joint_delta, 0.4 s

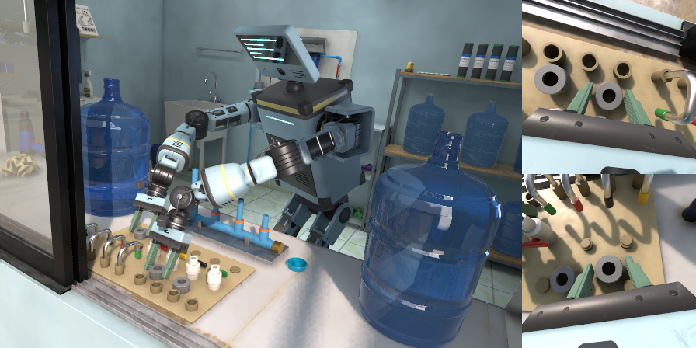R joints 105 6 -117 54 80 -25 28, 694 2 30, 51 37 -78, 58 -81 0, 56. L joints 106 17 -116 50 70 -51 76, 725 249 31, 45 21 -87, 44 -90 1, 56. Torso joints 427. Base. Camera 1042 1124 608, -56 -77 -29, -82 56 10

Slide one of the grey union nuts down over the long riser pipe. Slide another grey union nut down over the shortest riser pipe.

R498496499495496497502460 L498501500500498502501460
